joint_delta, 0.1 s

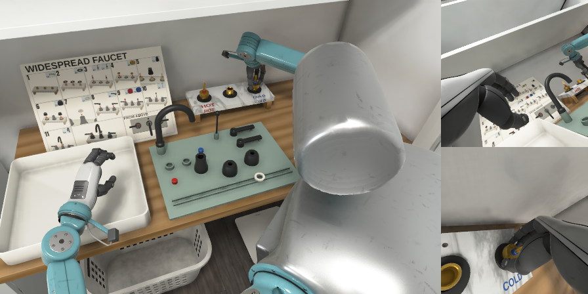R joints 86 61 -64 82 43 -108 96, 544 -538 90, 0 0 -100, 4 -100 0, 30, tips 14 24 124, 22 68 125, 4 70 125. L joints 48 42 -34 98 126 -29 -57, 588 109 148, 35 -78 -52, -37 39 -84, 40, tips 15 -19 124, 21 -75 125, 4 -74 125. Torso joints 231. Base. Camera 81 375 709, 40 -60 -69, -82 -57 2

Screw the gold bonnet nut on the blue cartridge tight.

R488533505543511549440503t500498500i500500500m500502500 L500500500500500500500501t500501500i500500500m500500500 B500500500
